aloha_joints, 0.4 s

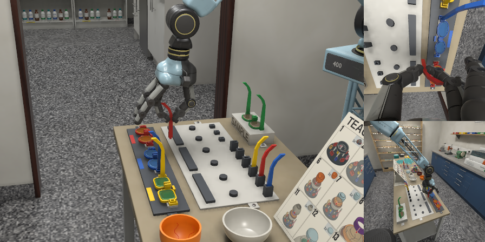R joints 2 41 -12 98 12 36 -3, 768 -128 113, 9 -3 -100, 96 -27 9, 1, tips 0 -13 174, 30 103 173, 0 12 177, -30 95 176. Torso joints 584. Base. Camera 1350 908 630, -47 -78 -41, -86 50 3
[0.029, 0.721, -0.202, 1.713, 0.209, 0.636, -0.060, 0.01, 0.000, -0.013, 0.174, 0.030, 0.103, 0.173, 0.000, 0.012, 0.177, -0.030, 0.095, 0.176, 0.584, 0.000, 0.000, 0.000]

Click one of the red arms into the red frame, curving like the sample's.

[0.083, 0.801, -0.197, 1.565, 0.206, 0.687, -0.088, 0.00, 0.000, 0.023, 0.151, 0.030, 0.098, 0.175, 0.000, -0.041, 0.135, -0.030, 0.095, 0.176, 0.584, 0.000, 0.000, 0.000]
